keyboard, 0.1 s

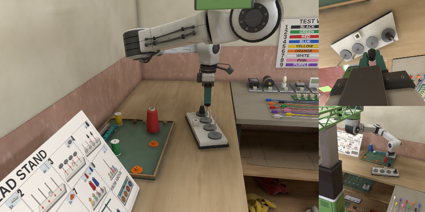R 190 412 1066, 0 100 0, 17 0 98, 24. Base. Camera 548, -2 38 93, 100 4 0

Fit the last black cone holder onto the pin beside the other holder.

> a1 f15 w1 x23
